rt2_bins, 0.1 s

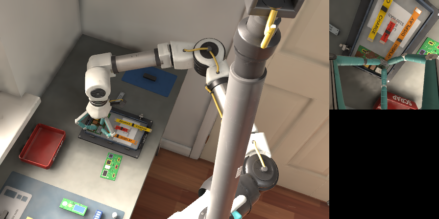R 593 -29 784, 0 0 -100, -54 84 0, 22, tips 0 -17 167, 15 8 167, -15 9 167. Camera -29 344 2037, 37 -42 -83, -62 -77 11

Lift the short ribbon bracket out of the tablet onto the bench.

0 128 128 127 128 128 128 223 128 128 128 128 128 128 128 128 128
